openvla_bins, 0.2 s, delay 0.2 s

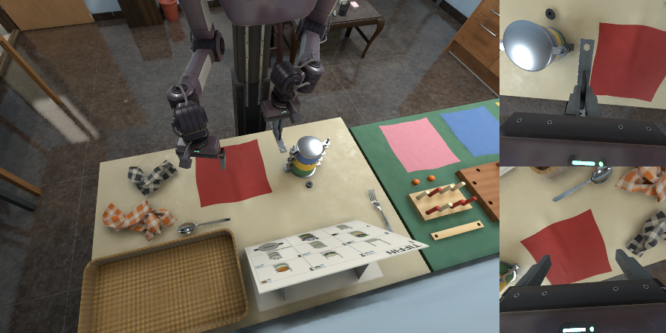R -144 -8 747, -1 51 86, -100 -8 4, 110. L 95 -129 807, 0 51 86, -97 21 -13, 7. Base. Camera 844, 1 -51 -86

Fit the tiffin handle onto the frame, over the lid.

128 128 128 128 128 128 255 136 128 126 127 115 108 0 128 128 128
